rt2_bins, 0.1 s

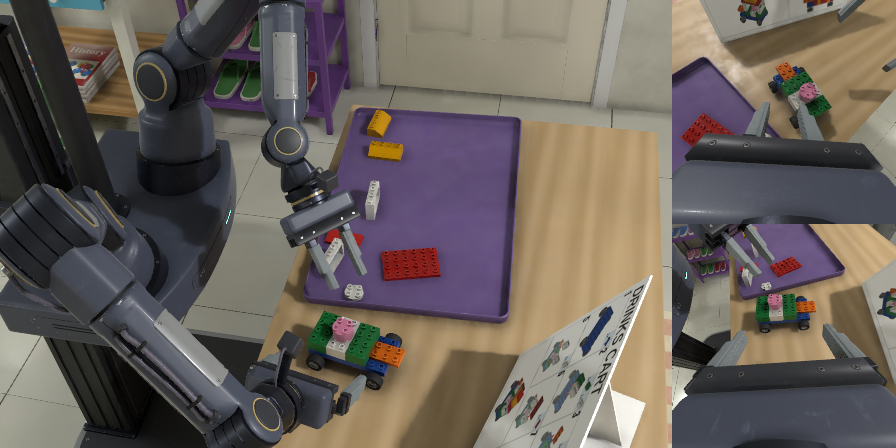R 449 -308 120, 15 81 -57, 98 -19 0, 110. L 444 -117 109, 50 -51 -70, -71 -70 0, 40. Base. Camera 691 -958 1093, -21 68 -71, 97 22 -7

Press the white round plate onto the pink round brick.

0 128 128 128 128 128 128 0 128 134 124 132 133 114 162 128 128 128
